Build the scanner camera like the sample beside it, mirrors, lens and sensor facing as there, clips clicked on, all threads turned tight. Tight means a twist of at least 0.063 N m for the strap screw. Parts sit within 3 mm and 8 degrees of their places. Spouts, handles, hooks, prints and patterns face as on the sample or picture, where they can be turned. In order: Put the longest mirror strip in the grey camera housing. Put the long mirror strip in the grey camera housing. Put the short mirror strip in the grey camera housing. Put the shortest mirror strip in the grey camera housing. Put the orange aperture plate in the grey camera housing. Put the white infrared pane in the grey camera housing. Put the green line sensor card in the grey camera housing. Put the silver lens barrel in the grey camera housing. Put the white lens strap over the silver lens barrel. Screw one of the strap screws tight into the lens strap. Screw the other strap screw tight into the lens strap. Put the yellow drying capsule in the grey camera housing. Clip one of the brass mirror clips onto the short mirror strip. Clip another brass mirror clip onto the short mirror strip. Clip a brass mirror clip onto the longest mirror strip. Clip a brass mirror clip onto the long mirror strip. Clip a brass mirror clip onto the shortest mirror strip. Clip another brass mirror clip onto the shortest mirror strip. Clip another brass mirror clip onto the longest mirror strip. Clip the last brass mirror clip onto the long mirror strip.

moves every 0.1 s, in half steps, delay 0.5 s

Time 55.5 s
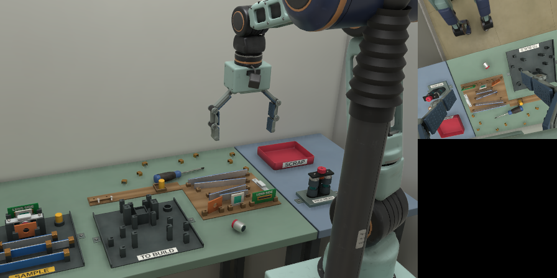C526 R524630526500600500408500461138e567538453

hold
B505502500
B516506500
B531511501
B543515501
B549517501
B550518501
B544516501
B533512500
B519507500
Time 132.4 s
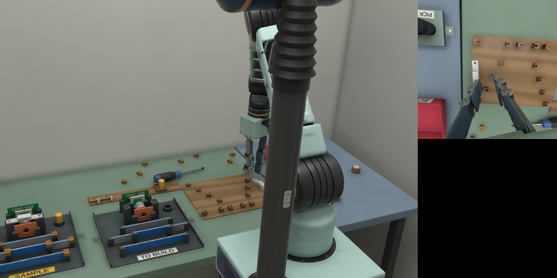C526 R541686584500600499422500437028e532557520

hold
hold
R498512501
R498522501
R500526500
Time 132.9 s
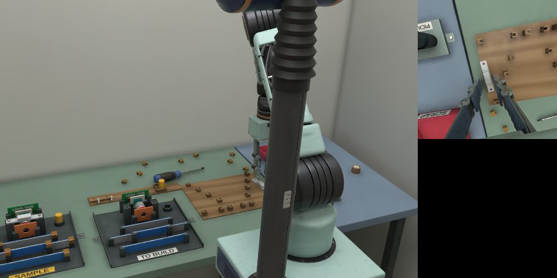C526 R546688588500600500411500454028e532561523

R500526497
R499520498
R500516500
R500514500
R500512500
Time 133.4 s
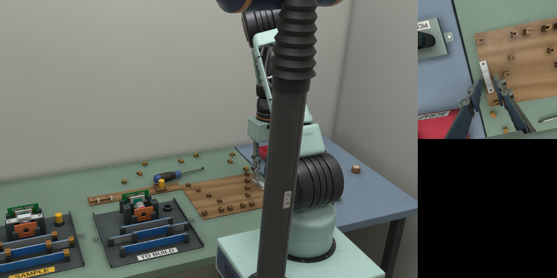C526 R546691588500600500411500454028e532562524

R500506500
R500502500
hold
R500500500500500500471
hold
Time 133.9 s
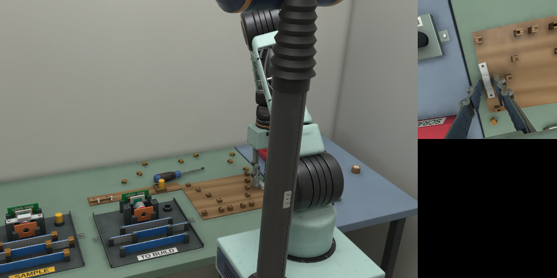C526 R546696588500600500411500454028e532564527

hold
hold
hold
hold
hold
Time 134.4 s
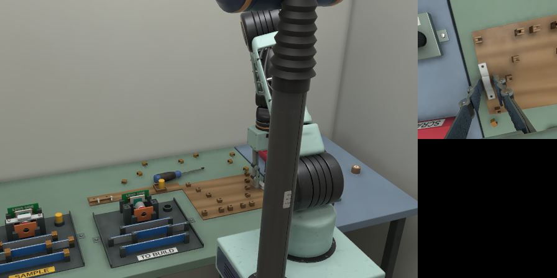C526 R546697588500600500411500454027e532565528

hold
R496484498500498500500
R486466493500494500500
R464452478500482500500
R438450463500470500500
R414454449500458500500
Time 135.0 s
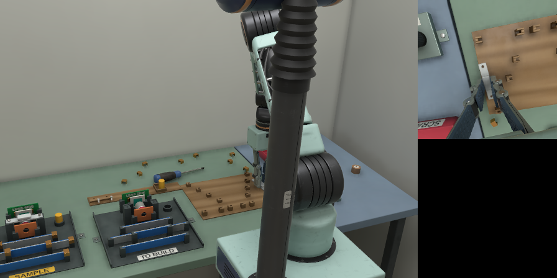C526 R546697588500600500411500454015e532565528

R399462441499450498500
R391470437499448498500e474470441
R390476436497448500500e477478447
R388480434498446501500e482482453
R391482434498446501500
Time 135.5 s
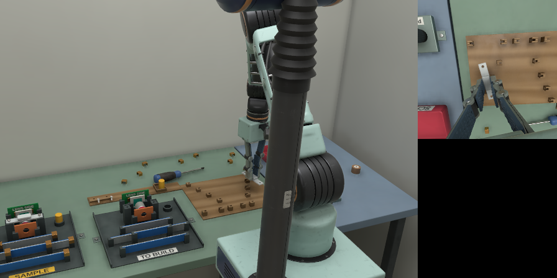C526 R536686582500600501420501439015e530558519

R390486436498446501500
R390490436498446501500
R388492437498446501500
R391496437500448500500
R398502439500450500500
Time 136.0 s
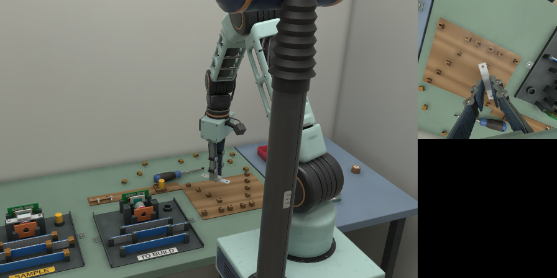C526 R507679565501600501459501409015e525550503

R407504444498454501500
R422508453498462501500
R437512464498470501500
R456514474500480503500e476512496
R477516485500488503500
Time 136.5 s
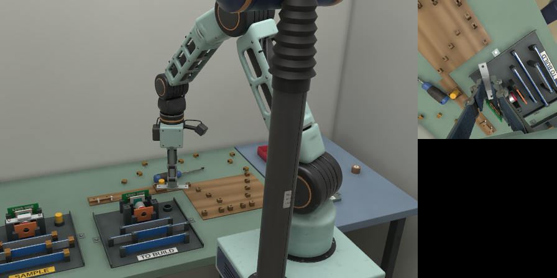C526 R477677547501600501509500400015e518549496

R489510493
hold
hold
hold
hold
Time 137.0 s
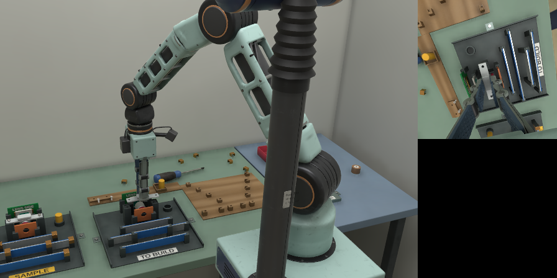C526 R459680537501600500538500407015e511552494

R500506500
R500510500
R500510500
R501508502
R501508502
R500506500
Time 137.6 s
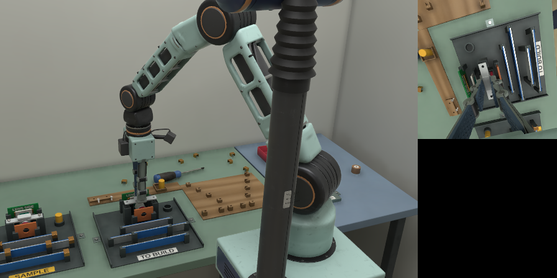C526 R459681536500600500539500408015e510553494

R499506498
hold
hold
R500502500500500500510
R500502500500500500509
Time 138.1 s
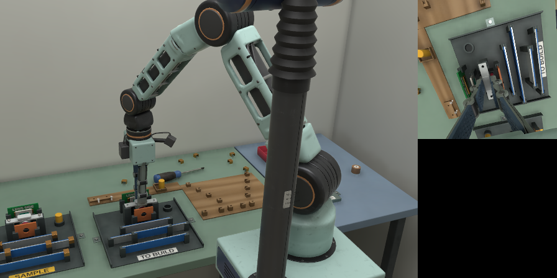C526 R459683536500600500539500408015e509554495

hold
hold
R500498500
R500490500
R500478503500498500497
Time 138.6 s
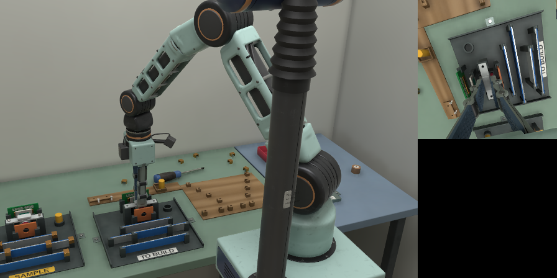C526 R459684536500600500539500408017e508554495

R489470512500488500500
R475470523500476500500
R459482539500460500500
R445490556500444500500
R436500564500438500500
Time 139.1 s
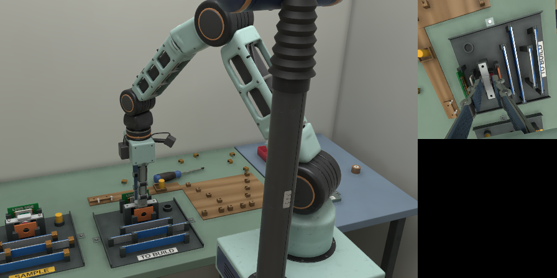C526 R459683536500600500539500408023e509554495

R434508565500436500500
R442516558501440502500
R450524552501448502500
R462530539501462502500
R473534527501474502500
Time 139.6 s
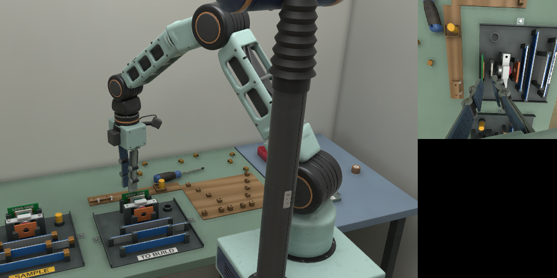C526 R448677547500600500569499428022e507557501

R485532513501486502500
R495530504
R498520501
R500508500501500502500
hold
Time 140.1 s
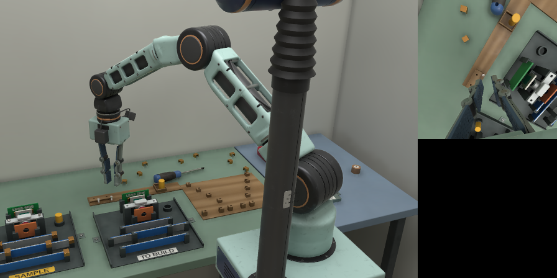C526 R435683560501600499594499467022e499573514

hold
R500512500
R500524500
R500528500e489512499
R500524500
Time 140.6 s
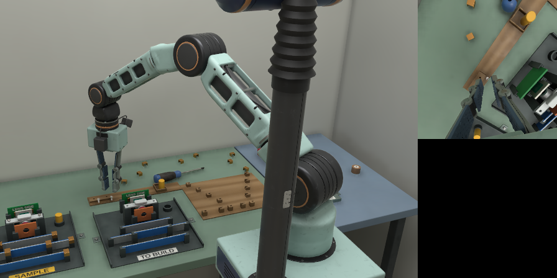C526 R434688561500600500596500471022e497577516

R499518498
R500514500
R500510500
R502508499
hold
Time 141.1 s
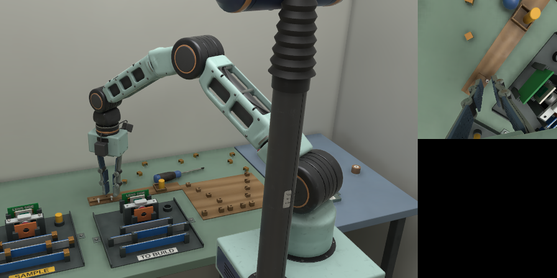C526 R434693561500600500596500471022e496579517

R500502500
hold
R500502500500500500478
hold
hold
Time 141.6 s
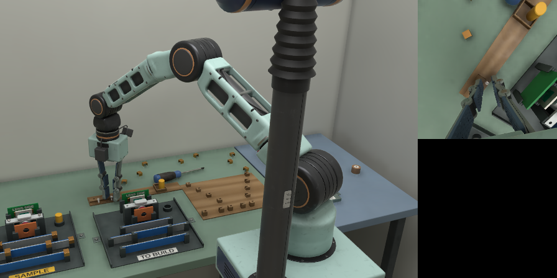C526 R434696561500600500596500471022e495581517

hold
hold
hold
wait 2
R500480500
R502460499500498500500
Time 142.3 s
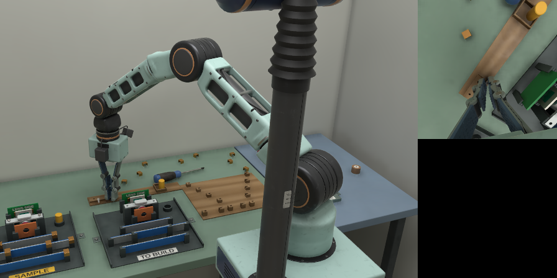C526 R434696561500600500596500471007e495581517

R511448494500490500500
R521446488500480500500
R542442473499460498500
R563444461499440498500
R579454451499426498500
R586464447499418498500
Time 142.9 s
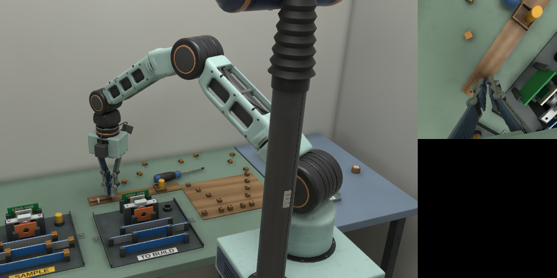C526 R434692561500600500596500471007e496578516

R582478448499422498500
R573492453499430498500
R559508462499442498500
R547518472499456498500
R528524484499474498500
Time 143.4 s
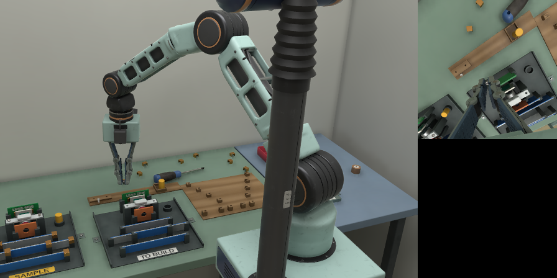C526 R447678553500600501599500515007e510562511

R514526491499486498500
R506518495500494500500
hold
R500498500
hold
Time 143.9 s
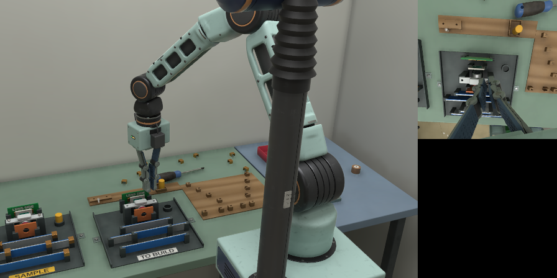C526 R465677541500600500573500569007e525551507

hold
hold
R500502500
R500508500
R500512500
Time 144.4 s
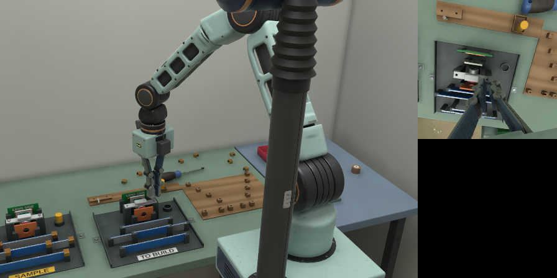C526 R467680540500600500568500573007e525552507

R500510500
R500508500
R500508500
R500508500e502506512
R500508500e504506515
R501506502e505506512
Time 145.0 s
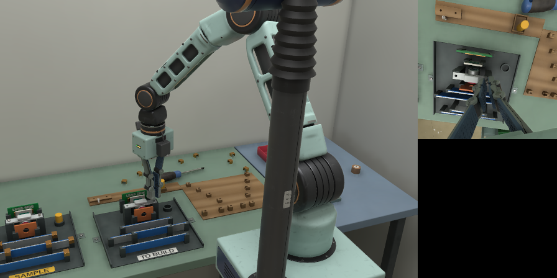C526 R467681540500600500568500573007e524552508

R500504500
hold
hold
R500504500499546498500
R500504500499592498500
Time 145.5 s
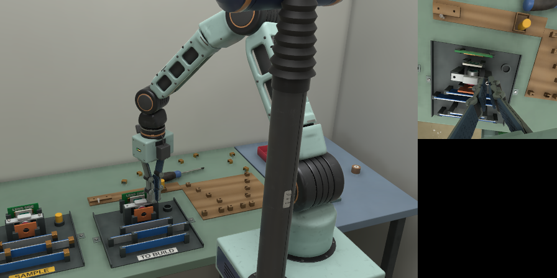C526 R467684540500600500568500573007e524553510

R500504500500610500500
R500504500500612500500
R500504500499612498500
R500504500499612498500
R500504500502614499500
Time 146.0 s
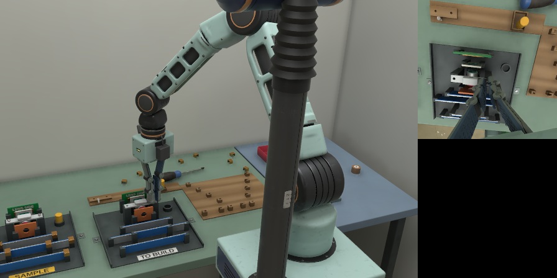C526 R467684540500600500577500563007e524554510

R500504500502614499500e473498470
R500504500500612500500
R500504500500612500500
R500504500500614500500
R500504500500612500500
